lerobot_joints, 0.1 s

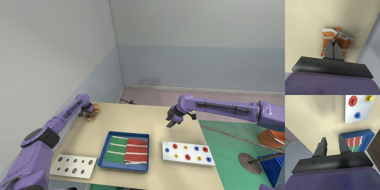R joints 114 49 54 113 -55 -65 -17, 460 -149 978, 1 25 -97, -100 3 0, 39. L joints 56 45 118 48 -86 -90 16, 588 480 824, 1 7 -100, 19 98 7, 6. Torso joints 815. Base. Head 3 44. Camera 132 4 1535, 72 4 -70, 5 -100 0
{"right_j1.pos": 114.3, "right_j2.pos": 49.1, "right_j3.pos": 53.7, "right_j4.pos": 113.4, "right_j5.pos": -55.3, "right_j6.pos": -65.2, "right_j7.pos": -16.7, "right_grip.pos": 41, "left_j1.pos": 56.3, "left_j2.pos": 45.3, "left_j3.pos": 117.6, "left_j4.pos": 48.0, "left_j5.pos": -86.3, "left_j6.pos": -90.2, "left_j7.pos": 15.9, "left_grip.pos": 7, "t1.pos": 815.4, "forward.pos": 0.0, "left.pos": 0.0, "turn_left.pos": 0.0, "pan.pos": 3.1, "tilt.pos": 44.0}

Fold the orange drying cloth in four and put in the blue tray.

{"right_j1.pos": 114.4, "right_j2.pos": 49.2, "right_j3.pos": 53.7, "right_j4.pos": 113.5, "right_j5.pos": -55.4, "right_j6.pos": -65.2, "right_j7.pos": -16.7, "right_grip.pos": 41, "left_j1.pos": 57.2, "left_j2.pos": 47.7, "left_j3.pos": 117.3, "left_j4.pos": 52.2, "left_j5.pos": -84.4, "left_j6.pos": -93.0, "left_j7.pos": 18.8, "left_grip.pos": 8, "t1.pos": 815.3, "forward.pos": 0.0, "left.pos": 0.0, "turn_left.pos": 0.0, "pan.pos": 3.1, "tilt.pos": 44.0}
